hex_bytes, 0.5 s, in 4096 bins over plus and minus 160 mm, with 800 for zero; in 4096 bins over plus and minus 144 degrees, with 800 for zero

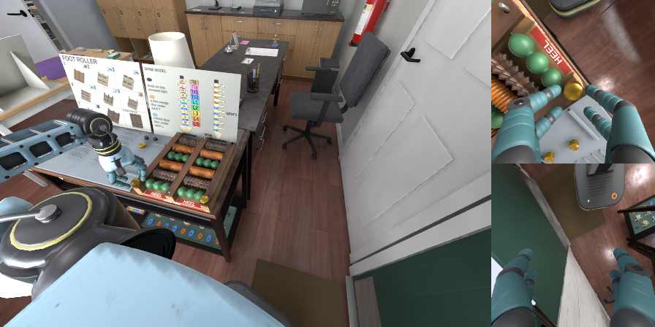R 397 286 -21, 0 100 0, -74 0 67, 112, tips 19 -66 131, 19 66 131, -19 66 131, -19 -66 131. L -381 477 352, 0 100 -1, -81 -1 -59, 33, tips 19 24 132, 19 -25 131, -19 -25 131, -19 24 131. Base. Head 33 49. Camera 550, 0 75 66, 100 0 0

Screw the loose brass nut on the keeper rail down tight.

800800800800800800000800800800800800800800800800800800800800800800800800800D198007C37F580086B7FA8008778058007A77FF800800800800800
